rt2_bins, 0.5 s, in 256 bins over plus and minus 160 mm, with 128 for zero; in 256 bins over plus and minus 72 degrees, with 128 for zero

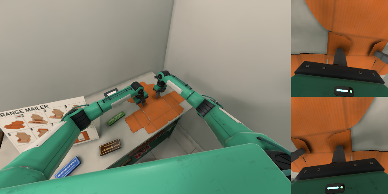R 693 -205 21, -9 18 -98, 43 -88 -20, 0. L 625 -67 21, 9 -19 -98, 42 -88 21, 0. Base. Head -9 49. Camera 134 -13 673, 65 -10 -75, -15 -99 0

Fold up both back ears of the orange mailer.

0 128 128 127 128 128 128 254 128 127 128 128 128 128 255 128 128 128 128 128
